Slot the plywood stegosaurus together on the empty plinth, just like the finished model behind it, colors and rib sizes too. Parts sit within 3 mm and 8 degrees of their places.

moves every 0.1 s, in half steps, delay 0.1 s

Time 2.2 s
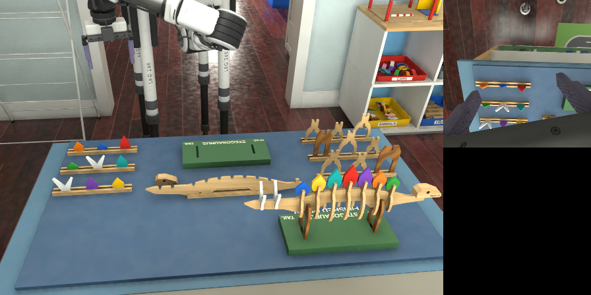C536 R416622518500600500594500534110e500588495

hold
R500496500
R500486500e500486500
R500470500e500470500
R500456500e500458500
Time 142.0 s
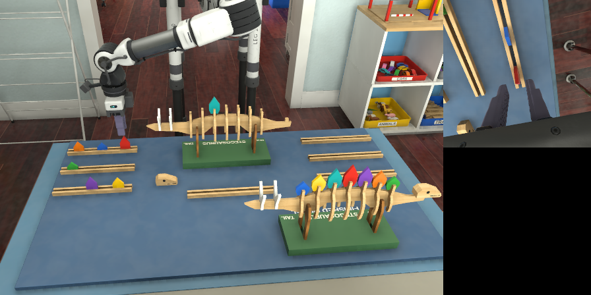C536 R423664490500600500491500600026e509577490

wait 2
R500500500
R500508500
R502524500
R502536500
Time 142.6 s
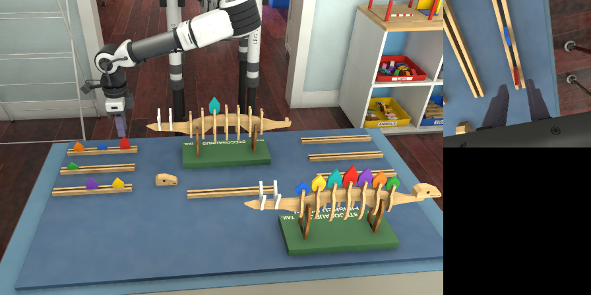C536 R423665490500600500491500600026e509579490

R500542500
R500542500500502500500
R500538502
R500528500
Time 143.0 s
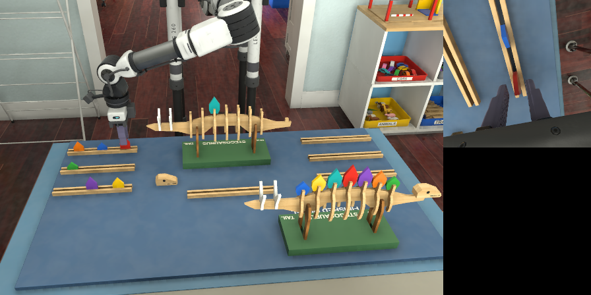C536 R423674489500600500491500600026e507584489

hold
hold
R500498500500500500474
hold
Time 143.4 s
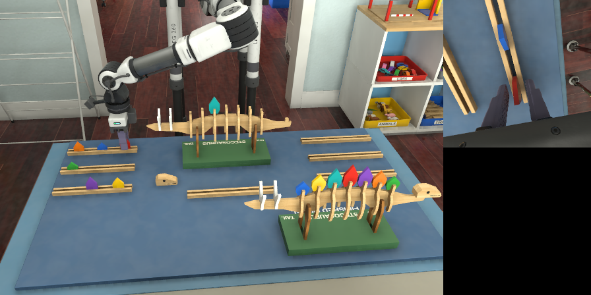C536 R423676490500600500491500600026e507585489

R500500500
hold
hold
hold
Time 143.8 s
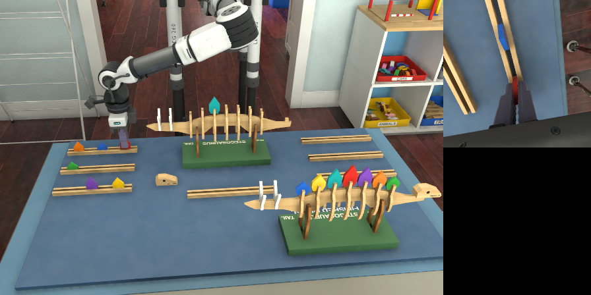C536 R423676489500600500491500600005e507584489

R500496500
R500480500
R500458500
R504430500
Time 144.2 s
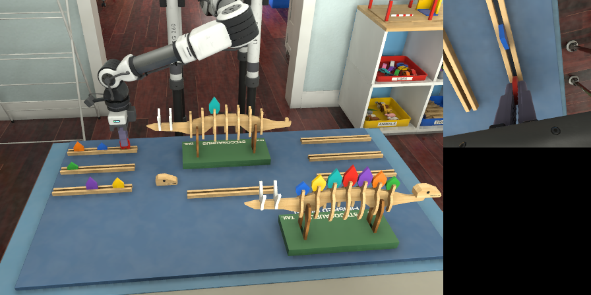C536 R423672489500600500491500600005e508582490

R510412498
R522402497500500500500
R532402495
R546406496
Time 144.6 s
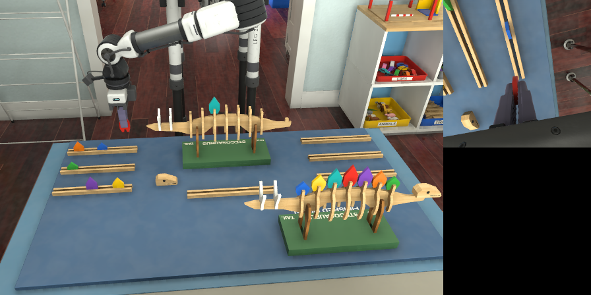C536 R427652489500600500492500600005e515571493

R558414496
R572424495
R580432493
R586442494e590496544
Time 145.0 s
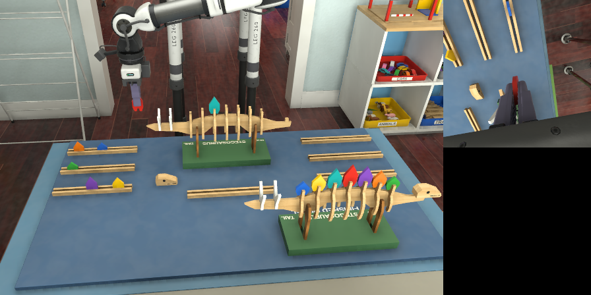C536 R442635488500600500492500600005e530561501

R592450494e592522544
R596460492e592516552
R600466492e584504560
R600470492
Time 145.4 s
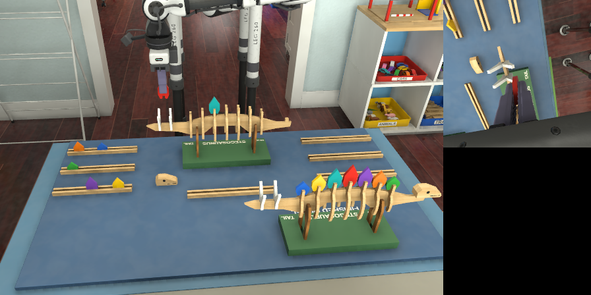C536 R462626487500600500492500600005e549564512

R600472492
R602472492
R602474492
R598484492
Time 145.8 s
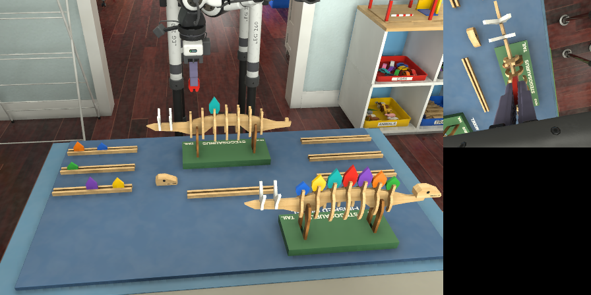C536 R484620485500600500492500600005e564564528

R588500492
R568526495
R548546498
R526552499500500500500
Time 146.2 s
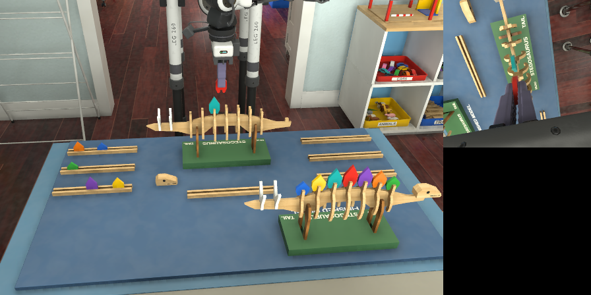C536 R499624484500600500492500600005e572569538

R510542498
R502524500
R500508500
hold
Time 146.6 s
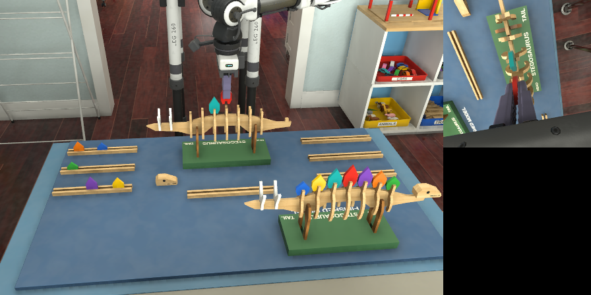C536 R500630484500600500492500600005e573572538

hold
R500508500
R502516502
R502520502
R500520500
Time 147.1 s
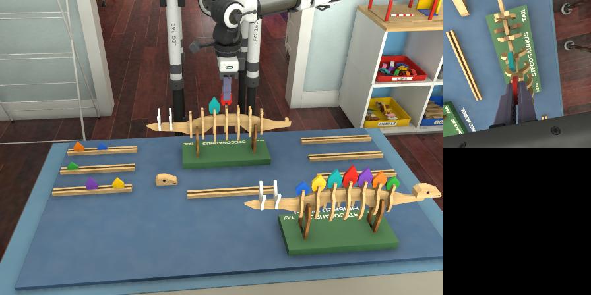C536 R501632484500600500492500600005e573573538

R500520500
R500518500
R500516500
R500514500
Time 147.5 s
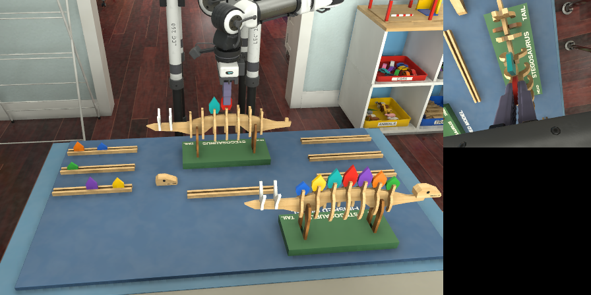C536 R501636484500600500492500600005e573574538

R500512500
hold
hold
R500504500
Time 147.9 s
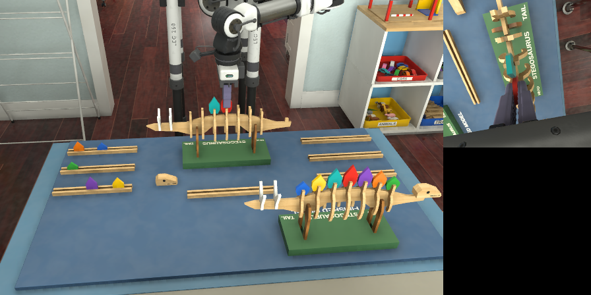C536 R501637484500600500492500600005e573575538

hold
hold
R500502500
R500500500500500500510
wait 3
R500496500
R500480500
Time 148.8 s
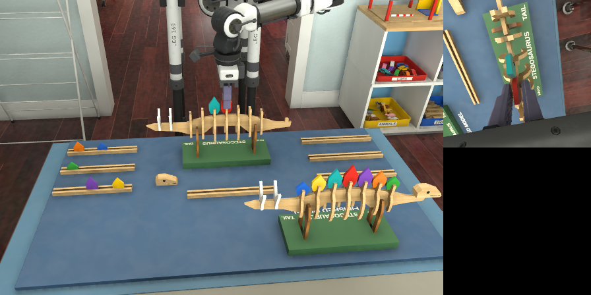C536 R501637484500600500492500600015e573575538

R500460500
R500446498
R496444496
R478458489
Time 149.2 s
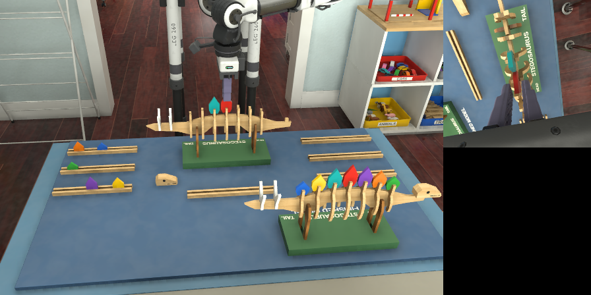C536 R501628484500600500492500600015e573570539

R457480480500500500511
R433502469
R418518462
R410528460
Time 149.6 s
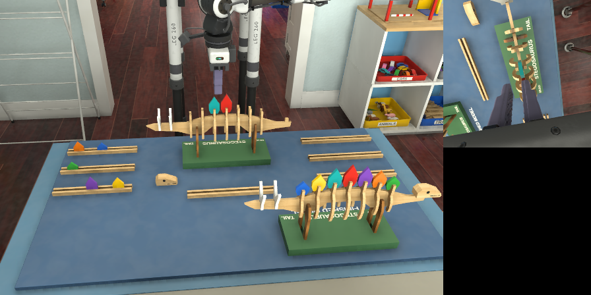C536 R490625479500600500492500600024e564568526

R408534460
R408536458
R408536458
R408534458
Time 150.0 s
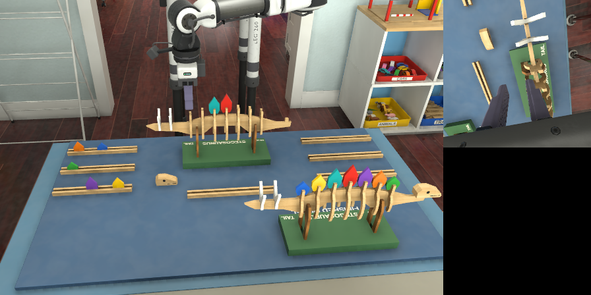C536 R470632470500600500492500600026e549571510

R408534460
R408536460
R410536458498500500500
R410538458
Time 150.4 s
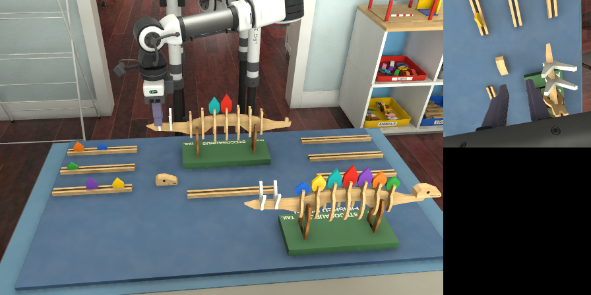C536 R451640462500600500491500600026e531575497

R410538458
R410540458
R412542460
R414546460
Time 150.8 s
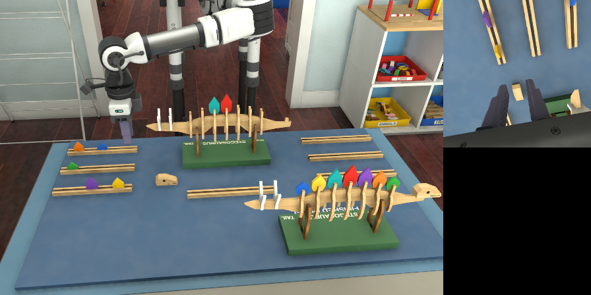C536 R431648453500600501491499600026e511581490

R416550460498500500500
R422552463
R433554469
R457550478
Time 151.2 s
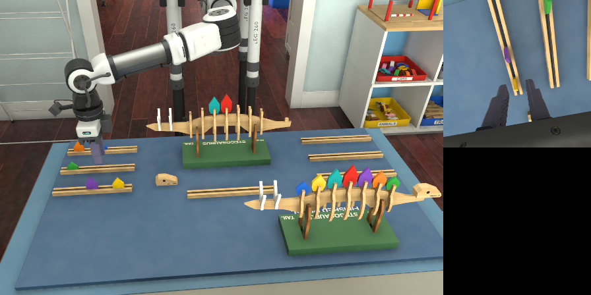C536 R414659445500600501491499600026e491589488

R477538487
R492522494
hold
hold
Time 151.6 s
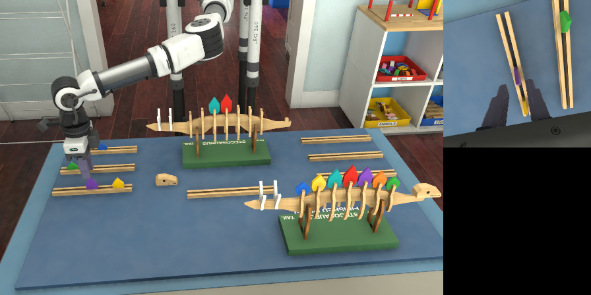C536 R409665443500600500491500600026e486592488

hold
R500512502
R500526502
R500538502
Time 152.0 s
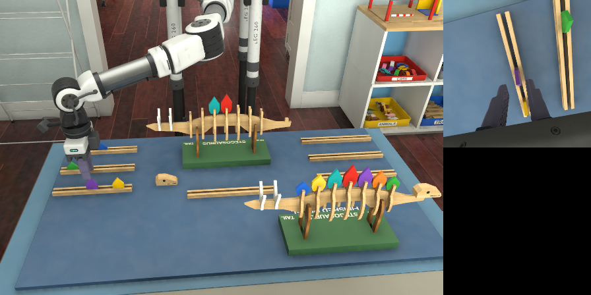C536 R409667443500600500491500600026e486594488

R500538502502500502500
R500536502
R500528500500500500500
R500516500
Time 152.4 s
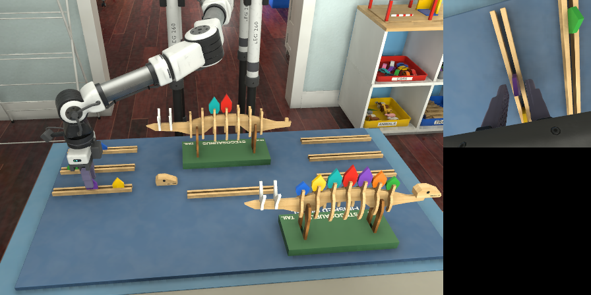C536 R409675444499600501491499600026e486598489

hold
hold
R500500500500500500474
hold
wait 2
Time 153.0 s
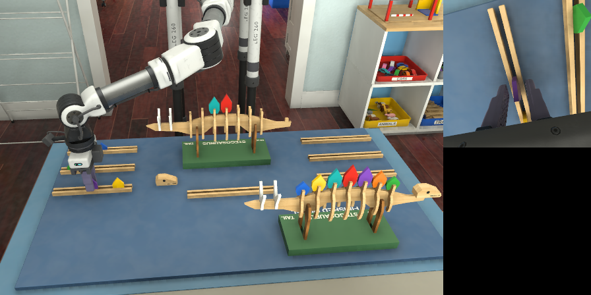C536 R409676444500600501491499600026e485598489

hold
hold
hold
hold
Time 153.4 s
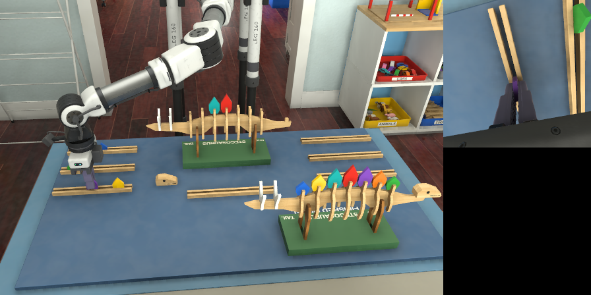C536 R409676443500600500491499600005e485598489

R500496500
R500480500
R504462502
R524446511
R545438520
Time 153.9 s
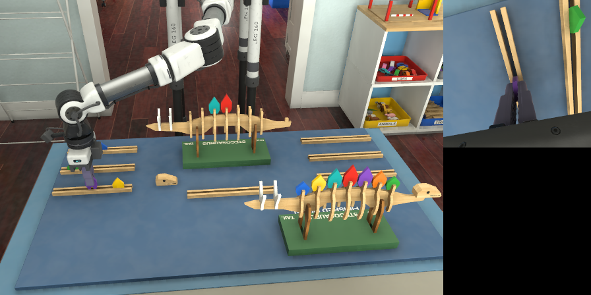C536 R410671444500600501491499600005e489594488

R569436527
R583438534
R590440538
R592442540
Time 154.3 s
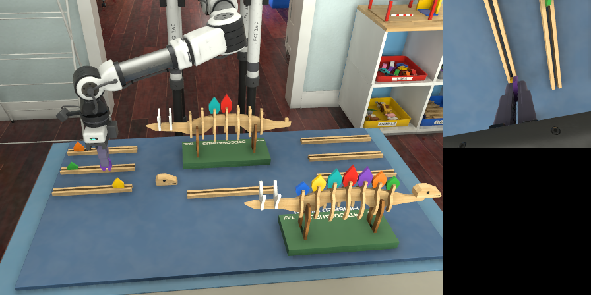C536 R425658450499600500491500600005e509585489

R594446540e603470528
R596448538
R594448538
R594446540
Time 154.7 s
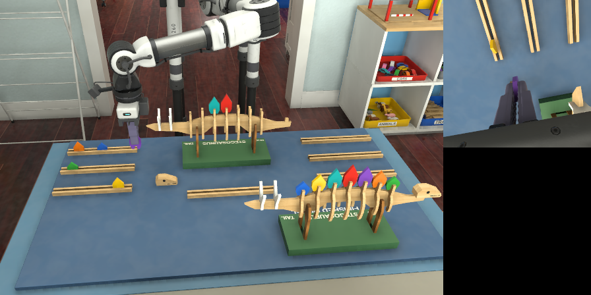C536 R445646458500600499491501600005e530578497

R596446540
R596446538
R594446538
R594446538
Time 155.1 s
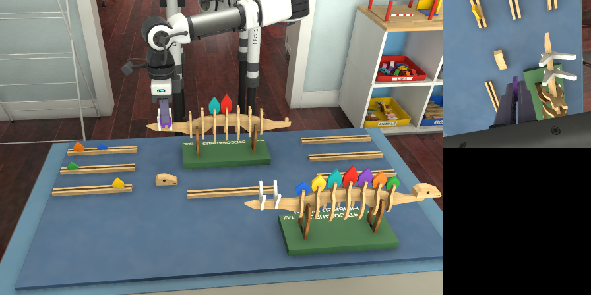C536 R465635467500600499492501600005e548571509

R594448538
R596448538
R596448538
R594446538
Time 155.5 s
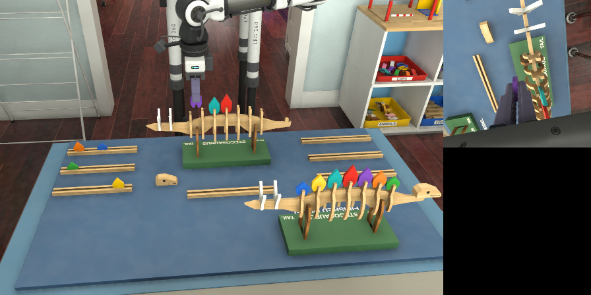C536 R485624475500600499492501600005e563566526

R587450536
R579460531
R561484525
R545512518
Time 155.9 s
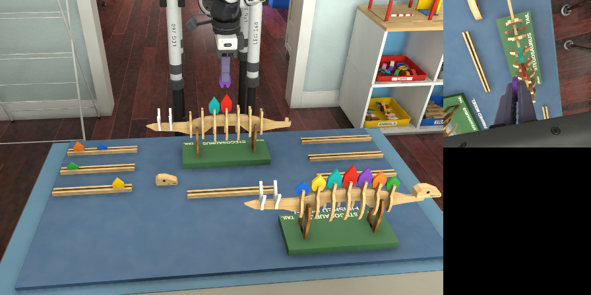C536 R503615482500600499492501600005e572564542

R528550511
R518574509
R510572504e512542503
R504554502
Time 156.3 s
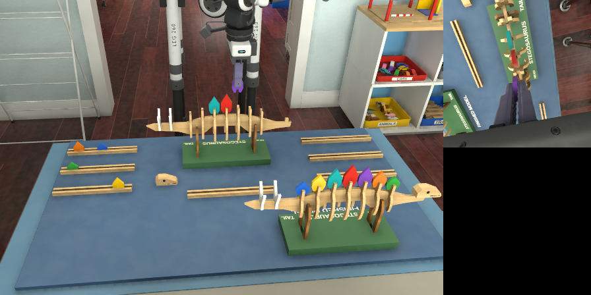C536 R509626484500600500492500600005e576571545

R500528500
R498508500
hold
hold
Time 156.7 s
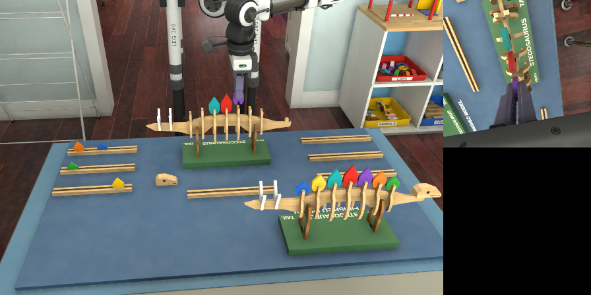C536 R509631484500600500492500600005e576573545

R502508500
R502516502
R500520502
R500518500
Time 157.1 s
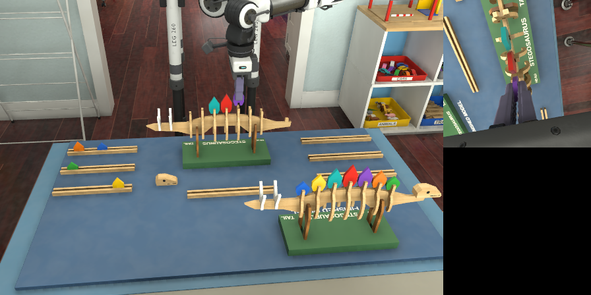C536 R509633485500600500492500600005e576575545

R500518500
R500520500
R500518500
R500514500
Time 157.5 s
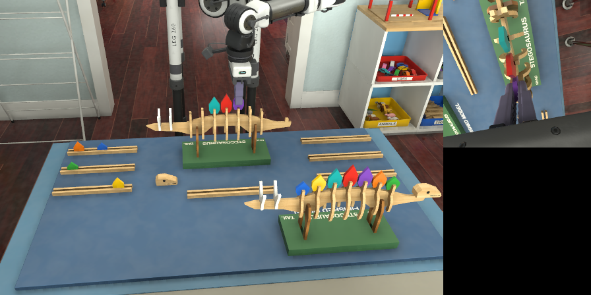C536 R509636485501600500492500600005e577576545

R500512500
hold
hold
hold
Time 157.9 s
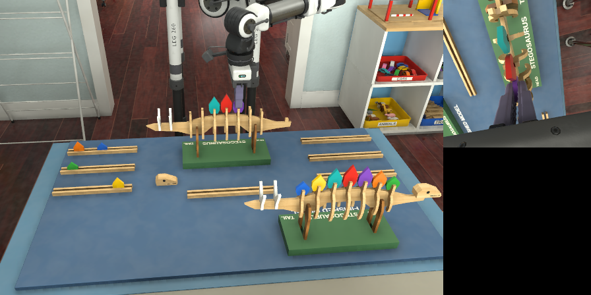C536 R509638485501600500492500600005e577577545

hold
R500502500500500500510
hold
hold
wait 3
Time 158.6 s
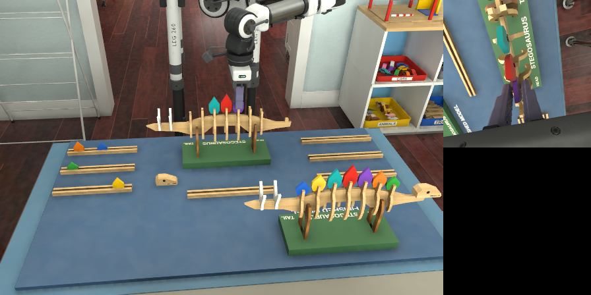C536 R509638484501600500492500600015e577577545

R500494500
R500476500
R500456500
R496442498
R486438497500500500511
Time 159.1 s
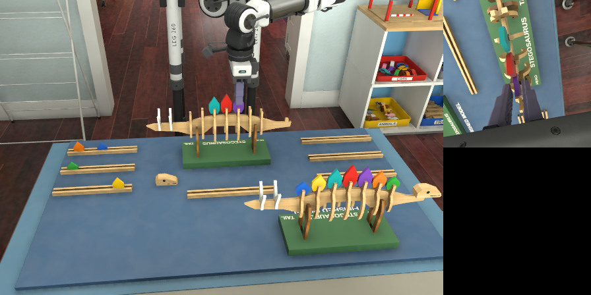C536 R509632485500600500492500600015e576573545

R456454492
R428476487
R407500482
R397516482
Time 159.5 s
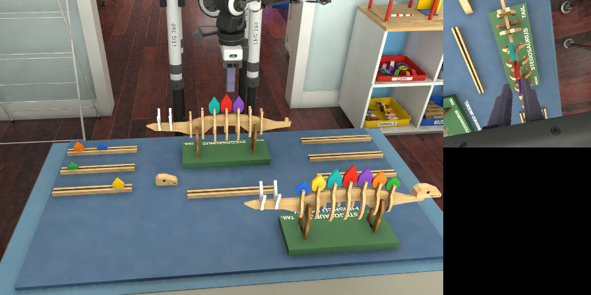C536 R500624483500600500492500600023e572569539

R393524481
R393528481
R395532484
R395532484
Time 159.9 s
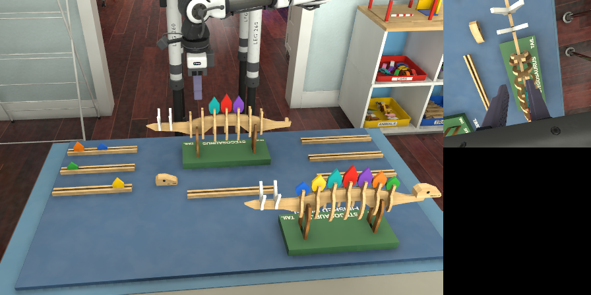C536 R475629479501600500492500600026e555568516

R395532482
R395532482
R395532482
R395532482
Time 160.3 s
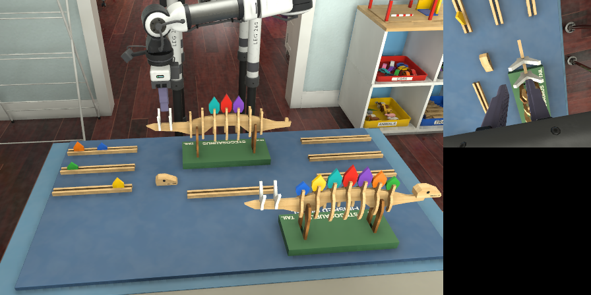C536 R453636475500600500492500600026e536571501

R395532482
R395534482
R395536482
R397538482
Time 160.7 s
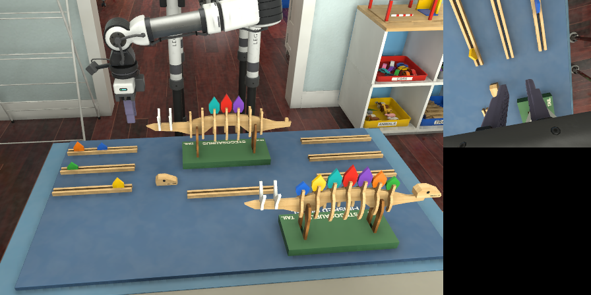C536 R430643471500600500492500600026e515575492

R399542482
R401544482
R401548482
R405552482
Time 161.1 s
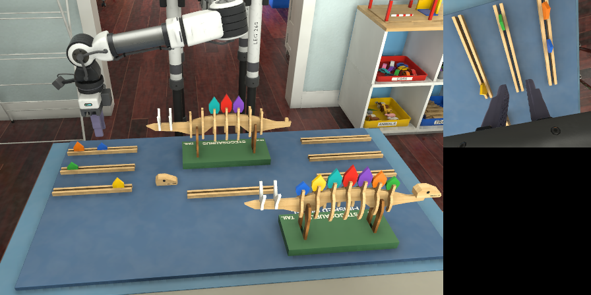C536 R409652468500600501491499600026e493582488

R415562484498500500500
R428566487
R454558490
R478546493
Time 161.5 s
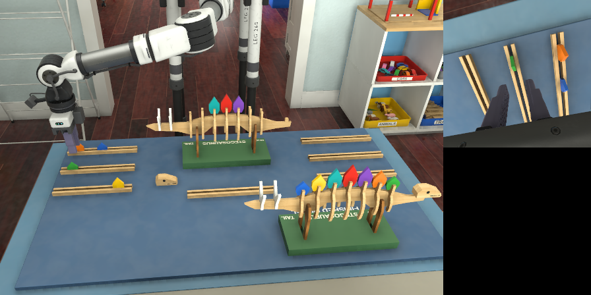C536 R391665465501600500491500600026e476591490

R494526498
hold
R500500500
hold
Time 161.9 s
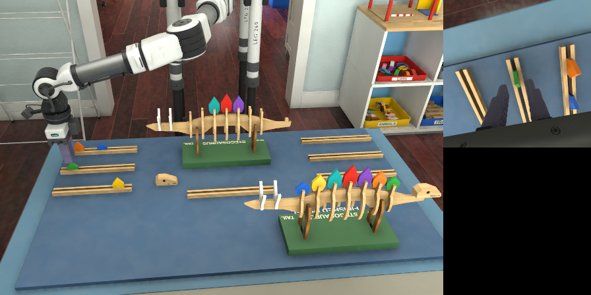C536 R390669465500600500491500600026e475593490

R500502498
R500514500
R500528500502500502500
R500534500
R500530500500500500500
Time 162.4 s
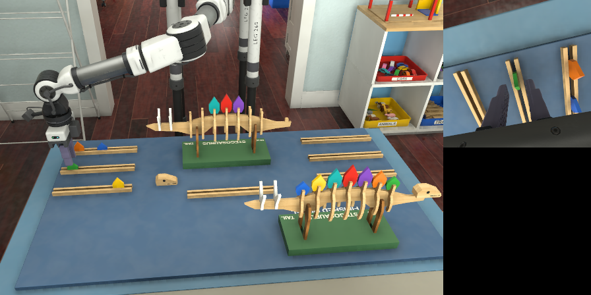C536 R390673464499600501491499600026e475596490

R500518500
R500506500
hold
R500500500500500500474
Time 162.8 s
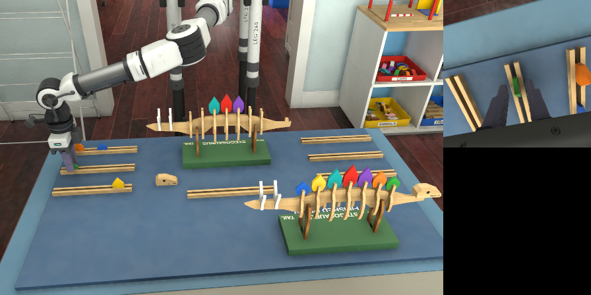C536 R390676464500600501491499600026e474597490

hold
hold
hold
hold
hold
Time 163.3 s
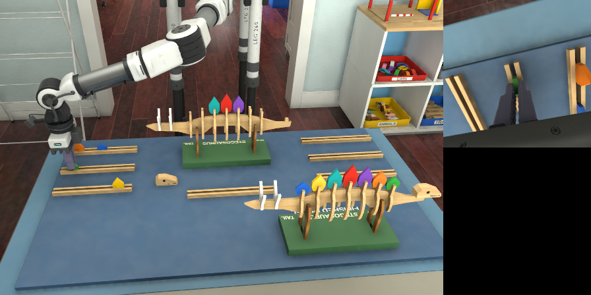C536 R390676464500600501491499600005e474597490

R500496500
R500478500
R504456500
R518434503
